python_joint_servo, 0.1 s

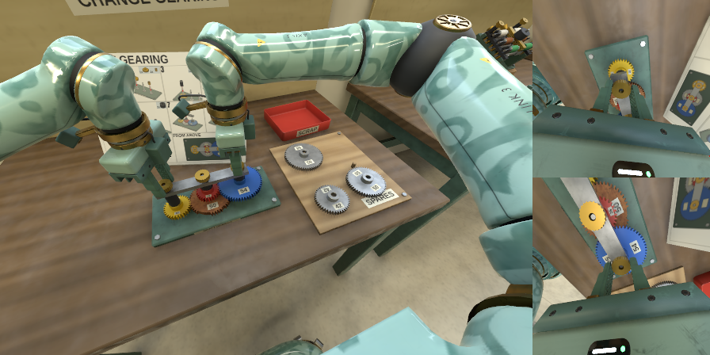R joints 119 23 -96 96 -112 106 -39, 531 -73 105, 0 0 -100, 98 -22 0, 30. L joints 105 26 -78 99 -135 126 93, 529 87 102, 1 0 -100, 90 -43 1, 31. Torso joints 173. Base. Camera 219 -28 411, 62 -23 -75, -35 -94 0
right.servo_j([2.083, 0.402, -1.682, 1.681, -1.961, 1.855, -0.679])
right.gripper.move(0.030)
left.servo_j([1.827, 0.446, -1.359, 1.728, -2.357, 2.201, 1.629])
left.gripper.move(0.031)
torso.move(0.173)
base.move(0.000, 0.000, 0.000)

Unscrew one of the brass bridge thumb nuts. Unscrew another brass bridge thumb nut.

right.servo_j([2.122, 0.394, -1.729, 1.676, -1.901, 1.811, -1.208])
right.gripper.move(0.015)
left.servo_j([1.769, 0.439, -1.287, 1.737, -2.463, 2.298, 2.126])
left.gripper.move(0.015)
base.move(0.000, 0.000, 0.001)
